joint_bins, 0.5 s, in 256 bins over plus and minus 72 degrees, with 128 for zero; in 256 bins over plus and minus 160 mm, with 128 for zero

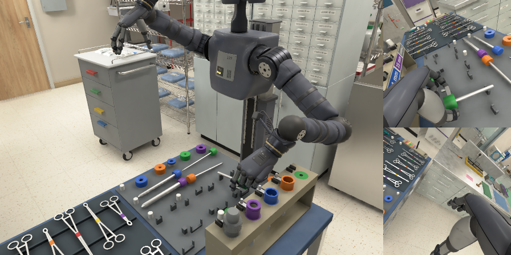R joints 121 14 -79 81 82 -98 67, 541 6 393, 0 0 -100, 100 0 0, 96, tips 15 -12 123, 21 106 124, 4 106 125, -13 107 122, -28 104 102. L joints -17 53 33 112 71 -71 12, 441 453 50, 7 -31 -95, -99 -11 -4, 32, tips 16 -14 125, 15 -78 125, 6 -44 65, -10 -41 57, -21 -40 52. Torso joints 653. Base. Camera 924 926 590, -49 -74 -46, -83 56 -3

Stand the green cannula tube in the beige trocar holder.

128 128 128 128 128 128 128 255 128 128 128 128 128 128 128 128 128 128 128 128 128 128 128 120 126 154 138 138 127 82 44 127 128 128 128 128 128 128 127 127 128 126 127 128 127 127 128 128 128 128
